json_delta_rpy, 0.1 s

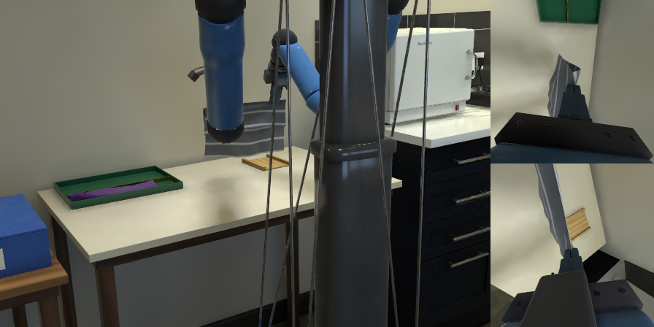R 578 -135 264, 48 -5 -88, 87 -8 48, 2. L 599 61 262, 48 -5 -88, 87 -8 48, 2. Base. Camera -1174 661 568, 90 -35 -26, -37 -93 -4

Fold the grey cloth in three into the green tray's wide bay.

{"right": {"position": {"x": 4.4, "y": 19.1, "z": 3.6}, "rotation": {"roll": 0.0, "pitch": 0.1, "yaw": -0.9}, "grip": 0.00}, "left": {"position": {"x": 7.1, "y": 18.5, "z": 3.9}, "rotation": {"roll": 0.1, "pitch": -0.2, "yaw": -0.9}, "grip": 0.00}}
